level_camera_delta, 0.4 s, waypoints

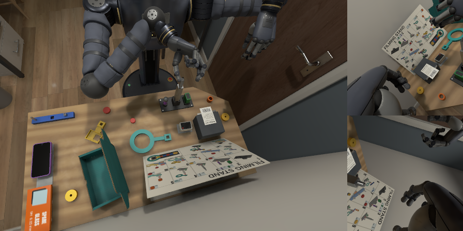R 109 458 324, 11 38 -92, 99 -11 8, 49, tips 15 15 124, 24 79 125, 6 78 125, -10 40 66, -21 39 59. L 339 451 464, 0 100 0, 11 0 99, 37, tips 15 -21 124, 24 -72 126, 6 -73 126, -10 -40 66, -21 -39 59. Base. Camera 784, 11 92 36, 99 -12 0

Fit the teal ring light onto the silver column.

R481443438526511498500t500500500i500500500m500500500r500500499l500500500 L500500500500500500501t500500500i500501500m500501500l499500500 B500500500
